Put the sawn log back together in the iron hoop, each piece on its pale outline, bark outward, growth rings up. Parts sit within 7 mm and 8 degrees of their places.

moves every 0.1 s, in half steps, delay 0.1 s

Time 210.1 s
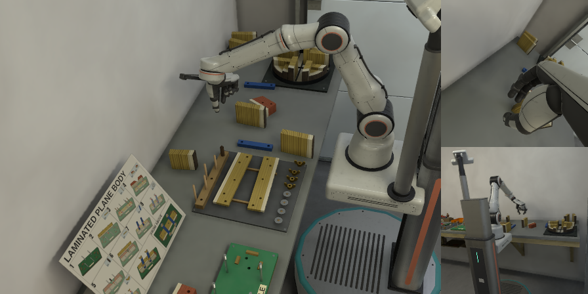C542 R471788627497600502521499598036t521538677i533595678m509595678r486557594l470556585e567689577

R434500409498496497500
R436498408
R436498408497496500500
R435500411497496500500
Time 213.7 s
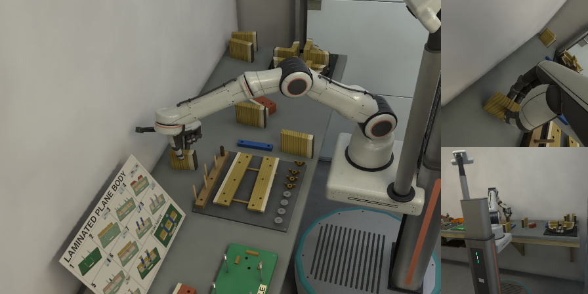C542 R439802582501600500515500599022t521543677i534587679m509587679r486557594l470556585e539713561

Rt501514495i499495497m500496497r500500496l501500496
R501494502t501514496i499493498m500494498r500500496l501501496
R501478502i499492498m500493498r500500496l501501496
R504458502t501513497r500500496l501501497
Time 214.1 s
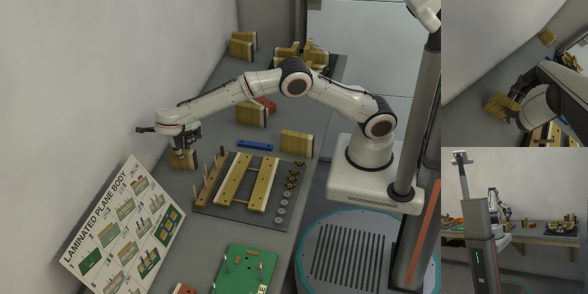C542 R439802582501600500515500599021t521546676i534588678m509589677r486557590l470556581e539713561

R510432507m499493497r500501496l500501497
R519416516500502500500r500501496l500501497
R535410531
R552418548t502514496r499501496l500501497
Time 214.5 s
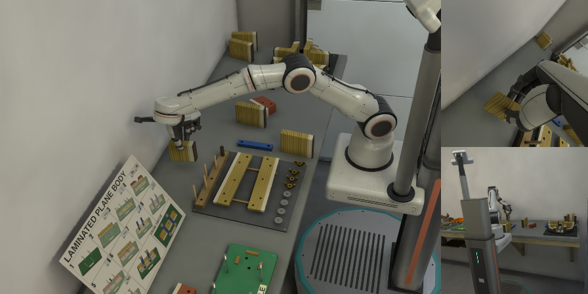C542 R442787584500600500516500599021t521545676i534587678m508588677r486558584l470558576e545706563

R569436561500502500500
R577454568
R580472573500504497500t501514496r500502498l500501498
R582482576500504497500
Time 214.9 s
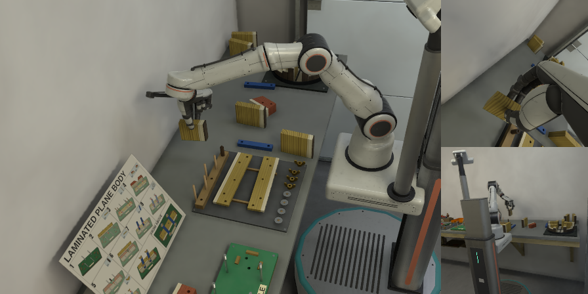C542 R454775595500600500516500599021t522545676i534588678m508588677r486558581l469559574e556696567

R581490575
R584494575502504499500
R584496575
R582496576502504499500
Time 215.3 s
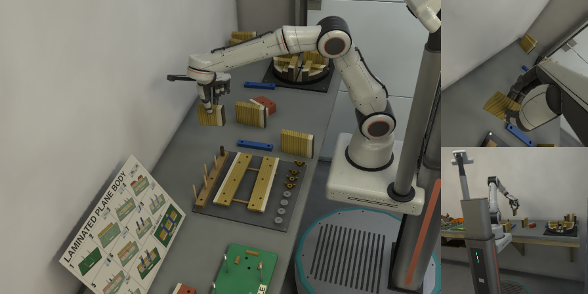C542 R473773614500600499519501598021t521545676i534588678m508588677r486560580l469560572e575685573

R582494576
R584494575502504499500
R584494575
R581496575502504499500
